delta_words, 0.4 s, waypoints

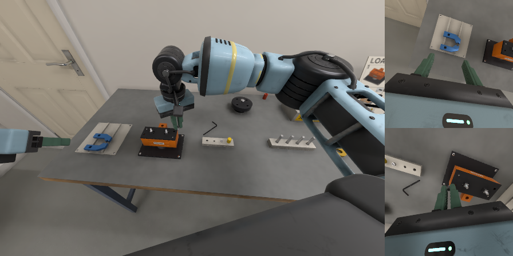R -53 331 324, 0 100 1, -90 0 -44, 8. L -395 288 217, 1 81 59, 100 1 -2, 66. Base. Head -14 47. Camera 447, 0 73 68, 100 0 0

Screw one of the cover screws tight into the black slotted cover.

R left 17 down 3 near 1 ccw 10 close 8 L right 0 E500500
